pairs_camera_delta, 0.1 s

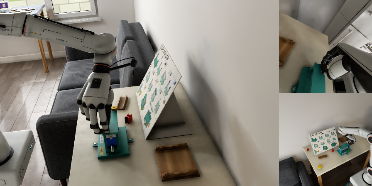R -124 122 1113, 7 89 44, -27 45 -85, 14, tips 18 49 176, 34 81 178, 9 86 178, -14 59 81, -31 59 73. Base. Camera 730, -8 -89 -45

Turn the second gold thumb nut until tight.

position x=-1 y=+2 z=+2 rotation rx=+0.8 ry=+8.6 rz=+5.0 grip=-13 thumb thumb_x=+9 thumb_y=+34 thumb_z=-13 index index_x=-3 index_y=-15 index_z=-6 middle middle_x=-2 middle_y=-16 middle_z=-7 ring ring_x=-1 ring_y=+1 ring_z=-1 little little_x=+1 little_y=+0 little_z=+0 | base forward=+0 left=+0 turn_left=+0.0
